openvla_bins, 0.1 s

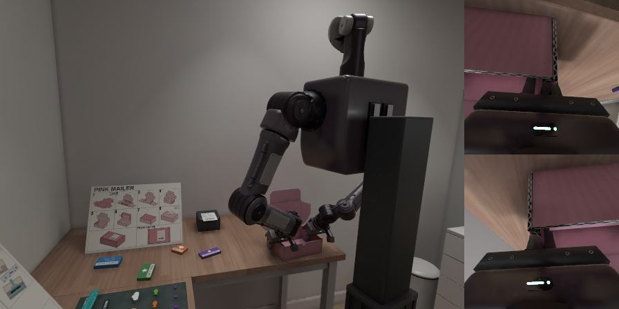R 373 413 1169, -22 74 64, -93 3 -36, 9. L 187 424 1100, -22 73 64, -93 4 -36, 22. Base. Camera 602, 2 -99 -15

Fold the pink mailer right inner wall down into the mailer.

128 128 128 128 128 128 16 128 128 128 128 128 128 51 128 128 128
